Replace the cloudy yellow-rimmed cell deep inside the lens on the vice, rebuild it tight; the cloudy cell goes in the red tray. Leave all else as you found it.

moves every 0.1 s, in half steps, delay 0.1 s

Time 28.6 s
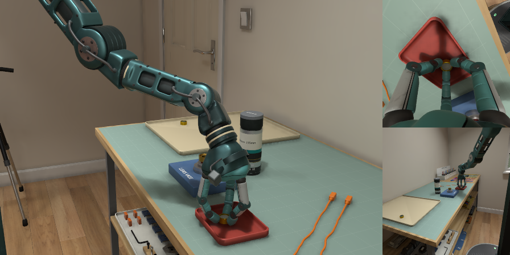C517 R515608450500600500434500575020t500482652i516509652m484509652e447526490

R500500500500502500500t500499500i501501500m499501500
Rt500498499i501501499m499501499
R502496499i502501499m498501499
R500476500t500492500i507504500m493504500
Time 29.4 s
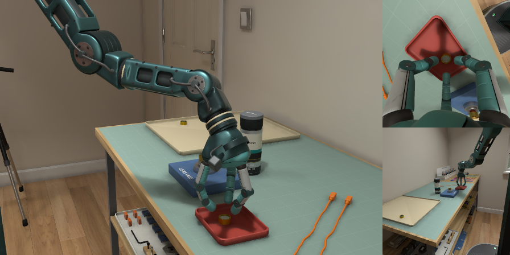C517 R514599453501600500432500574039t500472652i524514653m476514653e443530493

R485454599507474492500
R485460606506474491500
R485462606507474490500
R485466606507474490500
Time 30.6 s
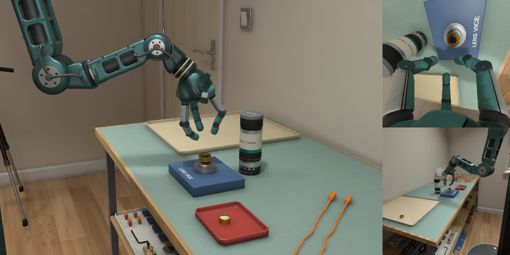C517 R505582520520597515405516527041t500472652i525514653m475514653e413545515

R485508609504474485500
R485508609502474486500
R483508610502474486500
R483508610501474484500
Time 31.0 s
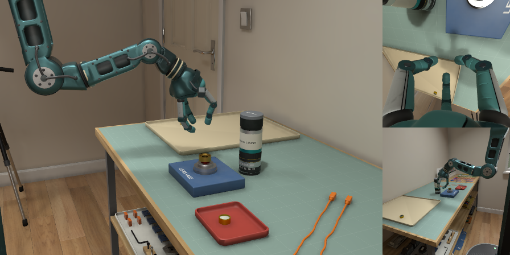C517 R502583544527594520404525508041t500472652i525514653m475514653e407546517

R482508609501474484500
R485508609501474484500
R485508609500476483500
R483508610500476483500
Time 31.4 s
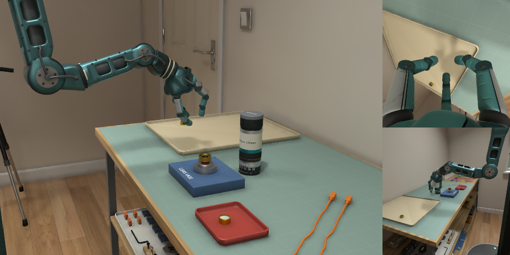C517 R498585568533591526407536490041t500472652i525514653m475514653e406546519

R483506610500476483500
R485508609498476484500
R485508609498476484500
R483508610498476481500
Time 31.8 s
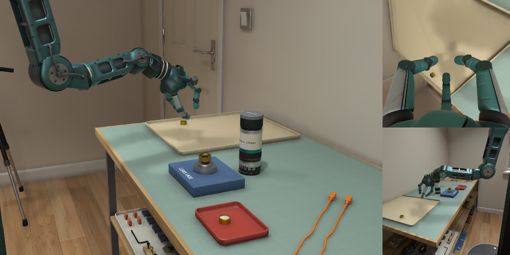C517 R495586592539587530416547473041t500472652i525514653m475514653e409545525

R483506610498476481500
R484506608497478482500
R486506601495480484500
R489506581496484485500
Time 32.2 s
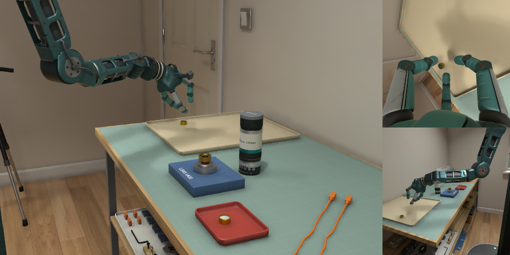C517 R492588616545582536429557459041t500472652i525514653m475514653e414542536

R491504557499488488500
R495502529
hold
hold
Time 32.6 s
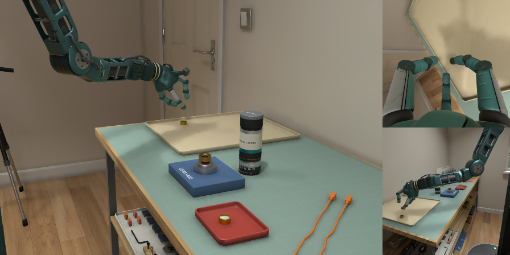C517 R490589629548579538438562451041t500472652i525514653m475514653e416539544

hold
hold
hold
R502500499
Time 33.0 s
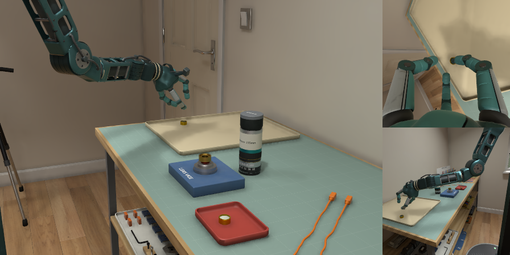C517 R490589629548579538438562452041t500472652i525514653m475514653e416539544

hold
hold
hold
R500504500
R500518500e500518500
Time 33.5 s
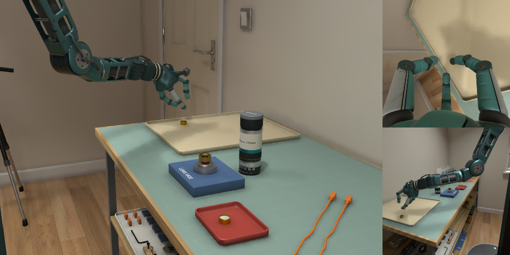C517 R490589629548579538438562452041t500472652i525514653m475514653e416539544

R500532500e500534500
R500538500e500542500
R501528502e500532500
R500514500500498500500
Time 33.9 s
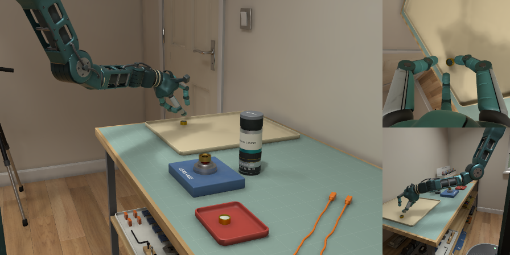C517 R490596629548579538438562452041t500472652i525514653m475514653e416544544

hold
hold
R500500500
hold
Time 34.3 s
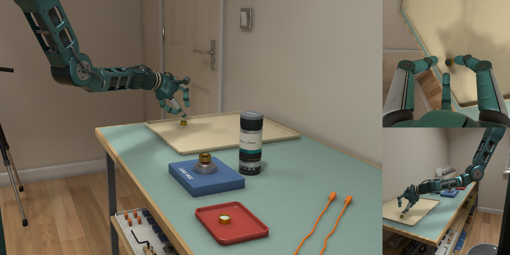C517 R490596629548579539438562451041t500472652i525514653m475514653e416546544

R501502502
R503510510
R507520522
R509530528500502500500
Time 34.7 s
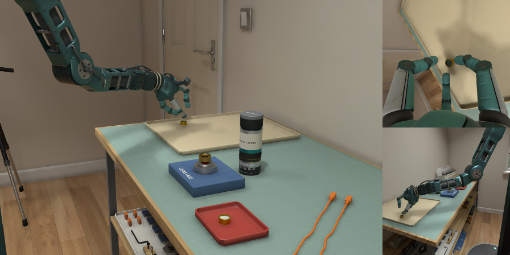C517 R490598630548579539438562451041t500472652i525514653m475514653e417546545

R511538527
R507534520
R503526510500498500500
hold
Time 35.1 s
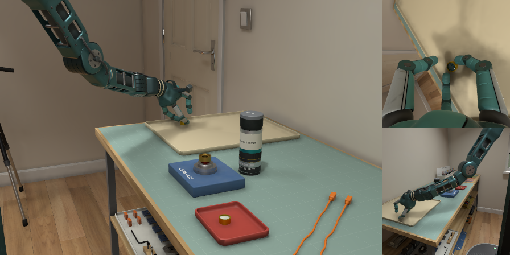C517 R492605635548579538438561451041t500472652i525514653m475514653e422540554

hold
hold
R500502500
hold
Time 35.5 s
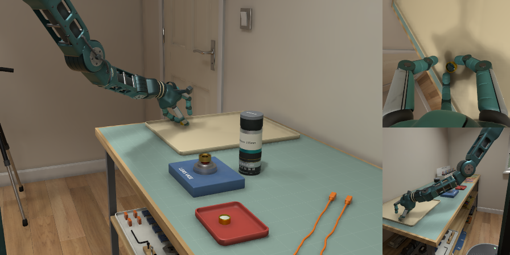C517 R492606635548579538438561451041t500472652i525514653m475514653e423539556

hold
hold
R500502500
hold
hold
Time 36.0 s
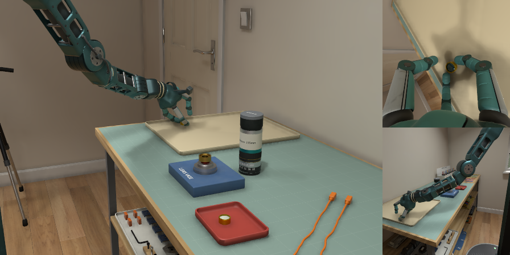C517 R492606635548579538438561451041t500472652i525514653m475514652e423538556

R502500499t500502500i497499500m502499500
Rt500508500i493496500m507496500
R500498497t500511500i490494500m510494500
Rt500501500i498499499m502499499
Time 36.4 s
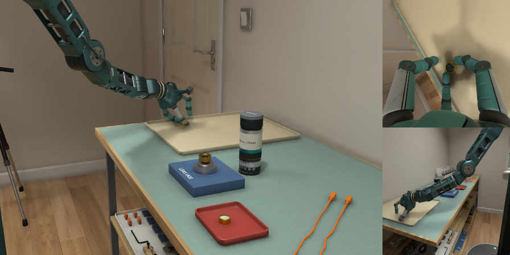C517 R492606635548579538438561451035t500475652i522513653m478513653e423539556

Rt500503498i493496496m507496496
Rt500507496i487492493m513492493
R501500502t500512495i482490491m517490491
hold
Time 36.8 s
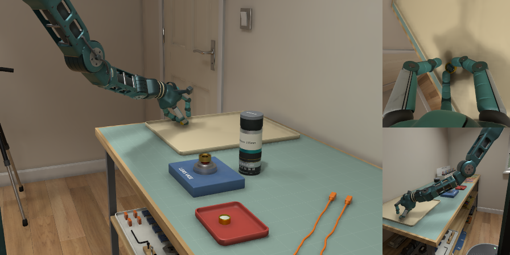C517 R492606635548579538438561451024t500482650i518510652m482511652e423539555

R500494500t500504498
R500488500
R500478500
R500472500t500499500
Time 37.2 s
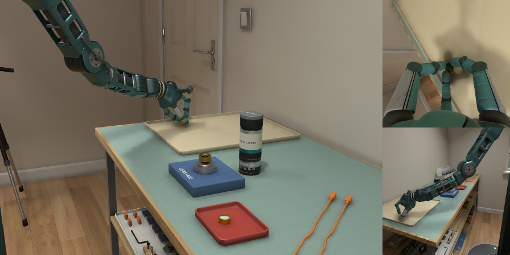C517 R493605635548579538438561451018t500490647i517510652m482511652e423539555

R499482498
hold
R500498500
hold
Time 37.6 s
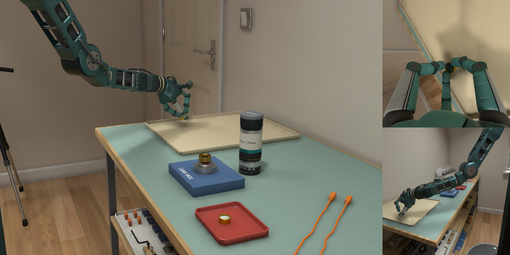C517 R492601635548579538438561451018t500489647i517510652m482511652e421541552

hold
R500500500
hold
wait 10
R503496478498506501500
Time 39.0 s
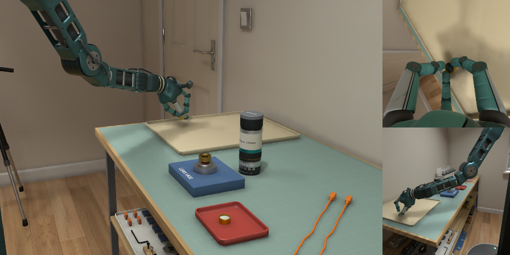C517 R492601635548579538438561451018t500489647i517510652m482511652e421541552

R505490451498512504500
R508486421499518506500
R511482402498524507500
R511480392498526507500
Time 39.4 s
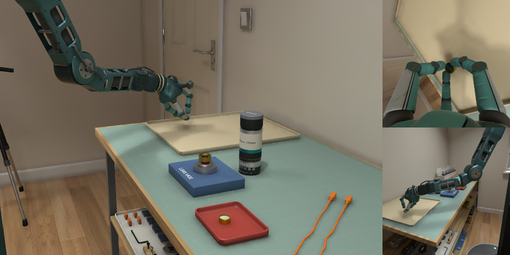C517 R494599622549581533432559457018t500489647i517510652m482511652e418545545

R512480390496526505500
R514480392496528505500
R512480393495528504500
R513480392497528502500
